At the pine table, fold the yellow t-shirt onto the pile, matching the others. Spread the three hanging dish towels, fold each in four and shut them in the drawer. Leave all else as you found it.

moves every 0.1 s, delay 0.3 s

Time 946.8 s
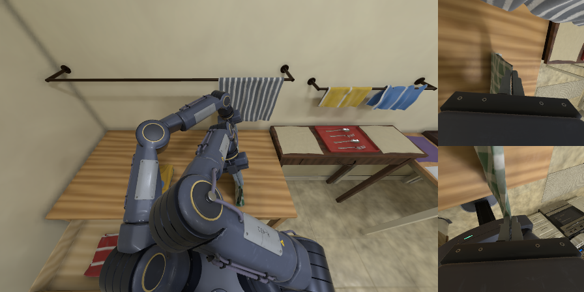C548 R525637319535586463593462500003e492559268 L525637397538592513593462500003e451582331 E500549

R485516499 L484516499
R484516499500500499500 L484516499
R484516499 L484516499
R484517499 L485516499500500499500
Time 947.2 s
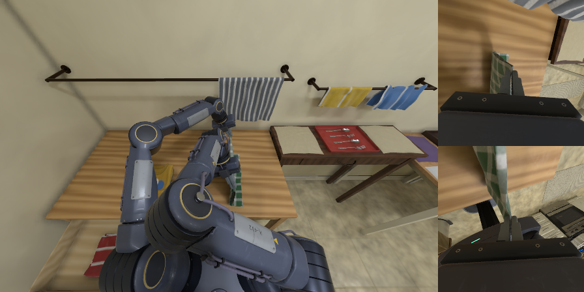C548 R518644319536585463592461500003e488564269 L519644397539591512592461500003e444584331 E500549

R485517499 L485517498499501499500
R485516499 L485516499
R485516499501500499500e491516502 L485516499e487512501
R485516499e491517502 L484516499499500499500
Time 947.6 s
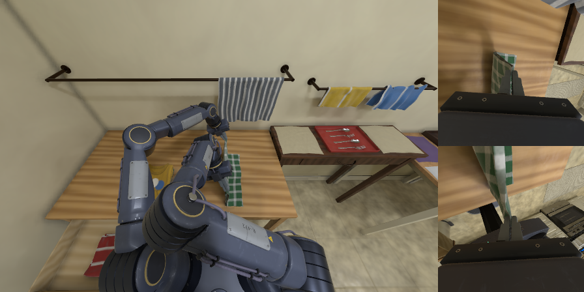C548 R512651319537585463592460500003e485569270 L512651397539591512592460500003e438587331 E500549

R484517499500500499500e492516503 L484517499
R485517499e494514505 L485517499
R486517499e494514504 L486517499
R486517499 L485517499500500499500
